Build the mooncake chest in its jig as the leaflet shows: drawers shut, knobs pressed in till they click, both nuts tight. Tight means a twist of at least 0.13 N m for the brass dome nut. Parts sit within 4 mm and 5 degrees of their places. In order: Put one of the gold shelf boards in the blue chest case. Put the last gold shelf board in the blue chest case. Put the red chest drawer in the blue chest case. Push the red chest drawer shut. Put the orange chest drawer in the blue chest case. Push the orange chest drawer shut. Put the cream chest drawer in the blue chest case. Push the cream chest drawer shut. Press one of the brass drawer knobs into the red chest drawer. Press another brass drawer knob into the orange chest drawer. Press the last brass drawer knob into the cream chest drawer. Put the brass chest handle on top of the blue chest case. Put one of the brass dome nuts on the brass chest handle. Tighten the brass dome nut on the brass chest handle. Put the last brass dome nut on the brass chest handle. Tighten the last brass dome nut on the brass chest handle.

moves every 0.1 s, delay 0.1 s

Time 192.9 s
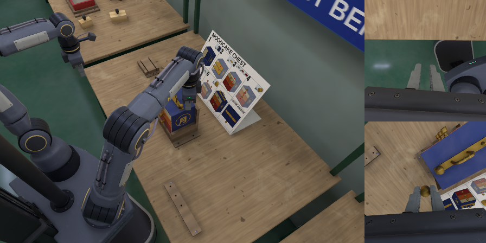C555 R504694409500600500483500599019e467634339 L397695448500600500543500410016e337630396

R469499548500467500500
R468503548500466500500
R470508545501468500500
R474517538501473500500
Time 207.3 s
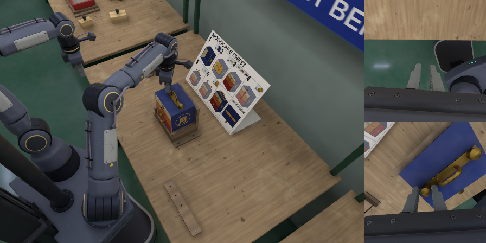C555 R487706436500600500510500400025e445646370 L397695448500600500543500410016e337630396

R501500499500445500500
R500499499500445500500
R500499498500443500500e509497496
R499499498500444500500
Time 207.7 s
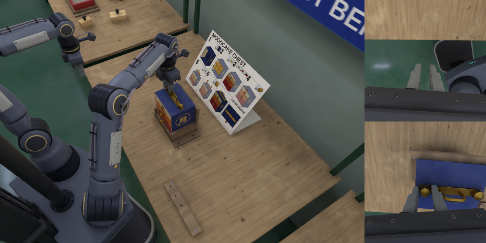C555 R488706436500600500578500437025e450644367 L397695448500600500543500410016e337630396

R500500498500444500500
R500500499500444500500
R500499499500444500500
R500499499501444500500
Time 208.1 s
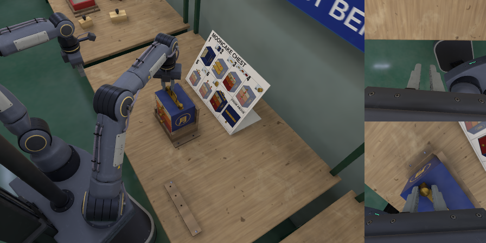C555 R487706436500600500599500512025e454643365 L397695448500600500543500410016e337630396

R500499498501444500500e509499496
R500499498500445499500
R499499499500445499500
R500499499500445500500
